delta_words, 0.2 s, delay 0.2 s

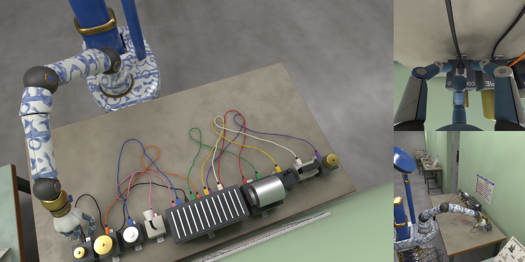R -375 1042 40, 20 83 -53, 96 -28 -7, 37, tips 0 -25 144, 29 17 145, 18 -11 95. Base. Camera 1086, 2 92 40, 100 -2 0

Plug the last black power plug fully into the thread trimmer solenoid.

R right 0 close 9t500508498i496498501m500500500 B500500500
